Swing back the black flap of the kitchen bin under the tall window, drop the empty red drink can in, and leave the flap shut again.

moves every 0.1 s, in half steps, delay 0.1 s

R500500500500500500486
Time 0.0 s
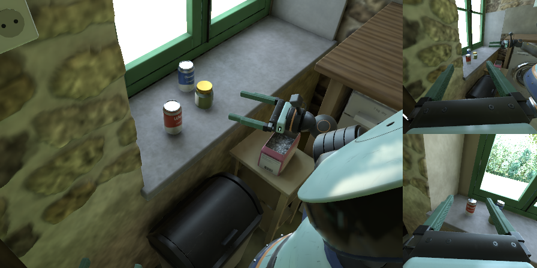C548 R526660425410508542541489591080e615677341 L466643307513507599599494487080e504686221

R496516500499498494500
R489540495494496487467
R481566493490496479500
R476586489487494473464
R474596488485492467500
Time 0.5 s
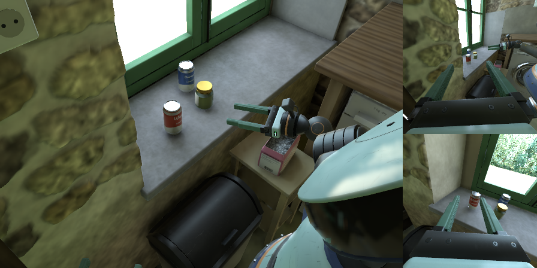C548 R523670423410520539538490592045e616676343 L466643307513507599599494487080e504686221

R474600488486492465467
R474598486488492466500
R471600482487490468477
R470600476486488470500
R468602472486486470500
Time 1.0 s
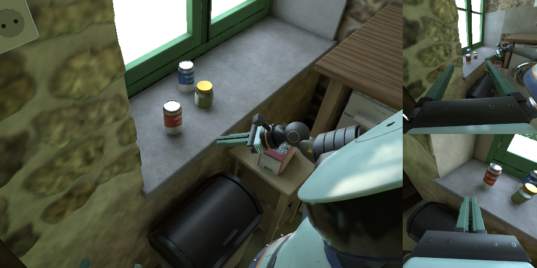C548 R516697419418550527526492596000e615677352 L466643307513507599599494487080e504686221

R467600470487486473500
R467600470487484475500
R467598474490484479500e460520529
R467596481494484484500e457520527
R471580486496484488500e464516527
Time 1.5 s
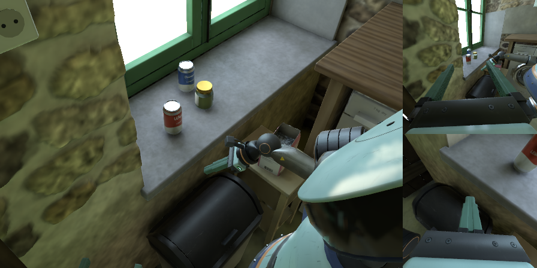C548 R507725412429570509511498599000e607682362 L466643307513507599599494487080e504686221

R479560492496488491500
R488534497498494496500
hold
hold
hold
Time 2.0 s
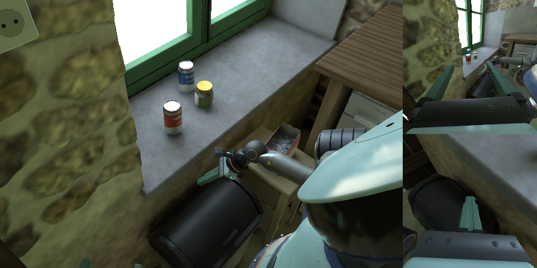C548 R503736410432573503504499600000e600684366 L466643307513507599599494487080e504686221

R500500500
R498506499500498500500
R492524497499494497500
R483546496500488496500
R473572494500482493500
R469586492500478493500
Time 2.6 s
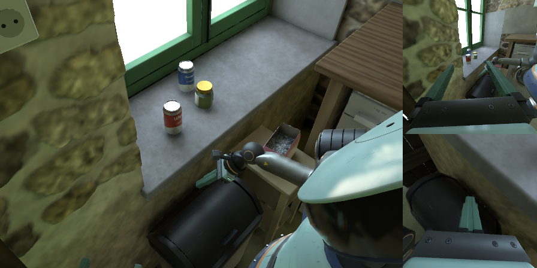C548 R501741409433575500499499600000e598685368 L466643307513507599599494487080e504686221

R472586492500480493500
R480576494502484494500e445510512
R490558496501488491500
R500544493500490488500
R504536493502486482500
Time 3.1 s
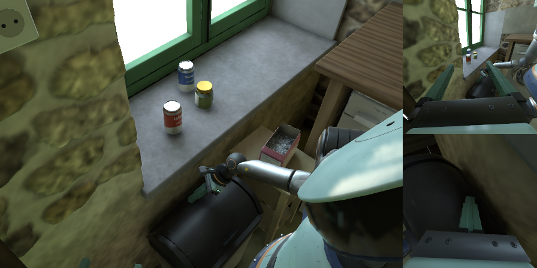C548 R495763407441580488481500598000e582687375 L466643307513507599599494487080e504686221

R508536488502482475500
R511534486504478472500
R513530483506478473500
R516528482505478473500
R517526480507478474500
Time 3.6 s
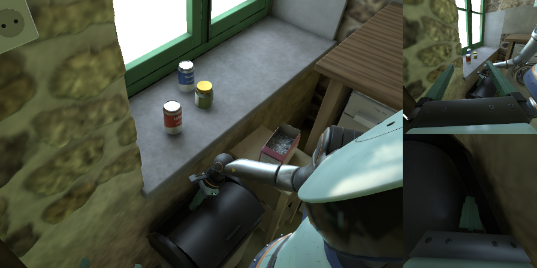C548 R498771404462591483464503593000e574686381 L466644307513507599599494487080e504686221

R520522480507478474500
R520518480508480477500
R518514483506484483500
R513510487504488486500
R507506493
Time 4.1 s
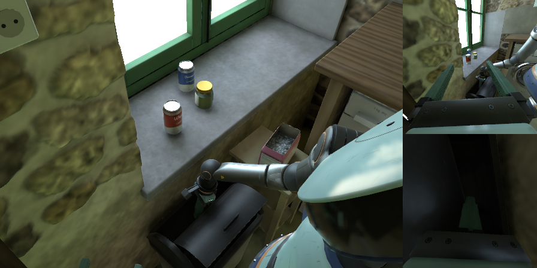C548 R502776400483597485450505586000e570686382 L466643307513507599599494487080e504686221

hold
hold
R497478501498508503500e515502495
R493452503496518507500
R486426510496526510500
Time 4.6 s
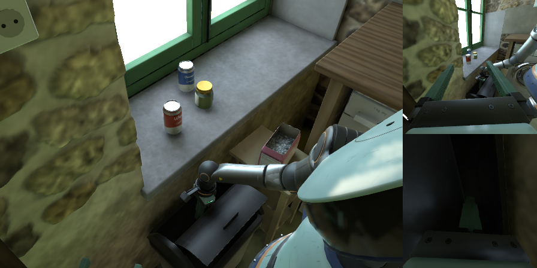C548 R503773399486598485451506587000e572686382 L466644308513507599599494487080e504686221

R488414516499530509540
R498406518499532509540e547494501
R508402521502530508540e548494500
R516398524506530506540e548490500
R519398526508530505540e541488502
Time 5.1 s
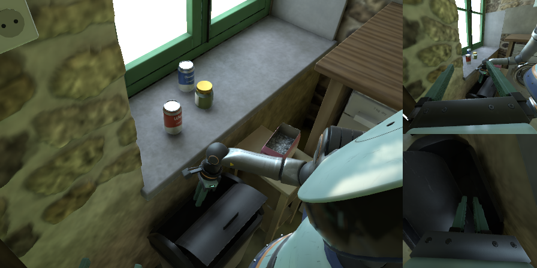C548 R502752403475596490473504596019e582684382 L466644307513507599599494487080e504686221

R515398533508530505540e530488505
R509400539507532504540e512492510
R499402547506532506534e495492516
R490406553503532507500e481492523
R481412559501532506500e465492530
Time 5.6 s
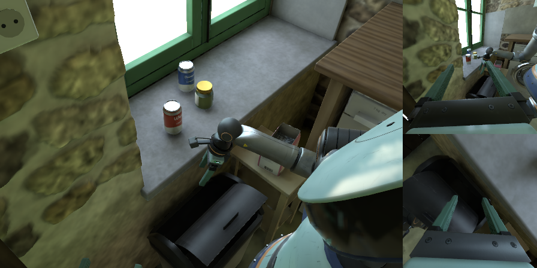C548 R505724413470595505503496600064e588681384 L466644307513507599599494487080e504686221

R474416564500532507500e462480545
R469418568502532508500e465468556
R468420570502532508500e466458561
R467424571499532509500e464456557
R467426571499530509500e466450554
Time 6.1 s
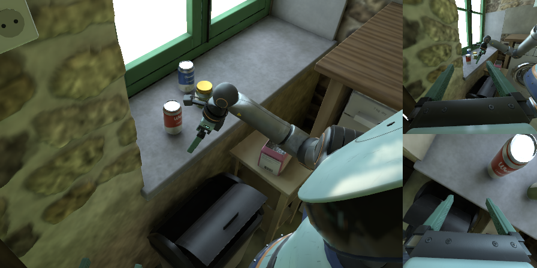C548 R498702430466593516533496594080e578675397 L466644307513507599599494487080e504686221

R466430573501530510500e464448549
R467436571501530510500
R475450558499524509500
R483466539500516507500
R492482521501510503500
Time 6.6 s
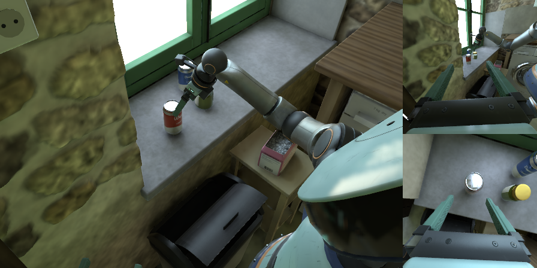C548 R489684449465590525557500582080e568663408 L466644307513507599599494487080e504686221

hold
hold
hold
R491518506502502501500
R483538515502504501500
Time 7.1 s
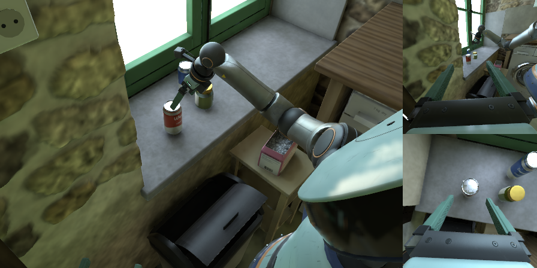C548 R488682452464590527561500579080e566662409 L466643307513507599599494487080e504686221

R478552519500506500500
R475554520502506501500
R478550519502504501500
R482544517
R483538515
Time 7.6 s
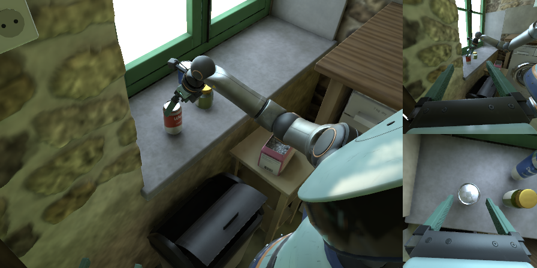C548 R482695457465589529564500577080e562664407 L466643307513507599599494487080e504686221

R484536514e480510490
R484536511
R485536512
R485532512
R486528510e489496502
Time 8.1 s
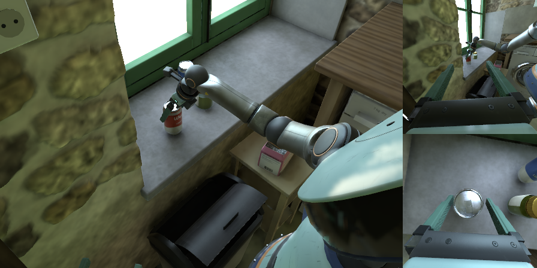C548 R478705460465589529564500577080e558666405 L466643307513507599599494487080e504686221

R493516507
hold
hold
hold
R500500500500502500497
hold
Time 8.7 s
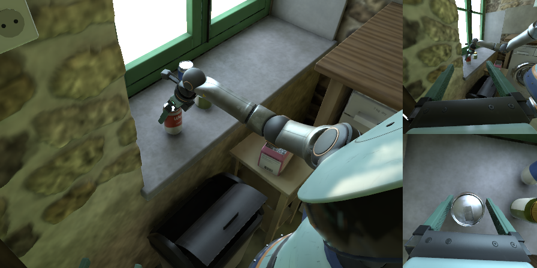C548 R477708462465589529564500577080e556665405 L466643307513507599599494487080e504686221

R499500497500500500497
R500500500500498500497
hold
R500500500500500500497
hold
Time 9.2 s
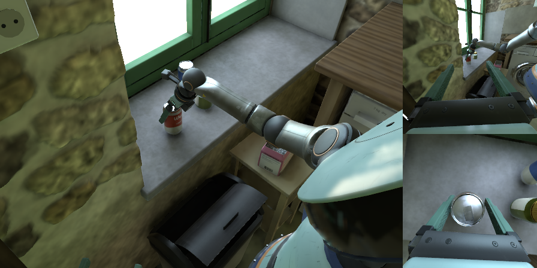C548 R477708462465589529564500577074e556665405 L466643307513507599599494487080e504686221

R500500500500500500497
R500500500
R500500500500500500497
hold
R500500500500500500497
